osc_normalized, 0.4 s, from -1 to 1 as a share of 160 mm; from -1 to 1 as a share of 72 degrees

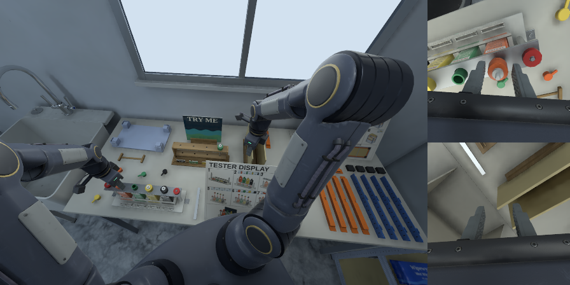R 350 -359 212, 0 0 -100, 50 -87 0, 42. L 474 217 138, 0 0 -100, 79 61 0, 40. Base. Head -25 52. Camera 41 -32 799, 56 -26 -79, -42 -91 0

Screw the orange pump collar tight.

[0.000, -0.003, -0.001, 0.000, 0.000, 0.000, 0.24, 0.002, -0.005, -0.001, 0.001, 0.000, 0.524, 0.27, 0.000, 0.000, 0.000, 0.000, 0.000]
